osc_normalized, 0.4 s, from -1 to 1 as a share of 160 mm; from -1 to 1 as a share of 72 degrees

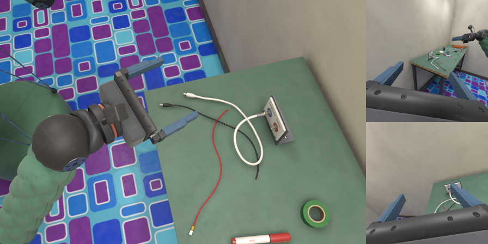R 714 -565 272, 94 28 -18, 25 -95 -21, 110. L 647 -32 251, 55 -83 -7, -82 -52 -22, 110. Base. Camera 651 -826 731, 12 39 -91, 95 -30 0

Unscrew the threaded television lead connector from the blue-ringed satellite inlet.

[0.440, 0.300, -0.137, 0.042, 0.103, 0.072, -1.00, 0.000, 0.000, 0.000, 0.000, 0.000, 0.000, -1.00, 0.000, 0.000, 0.000]
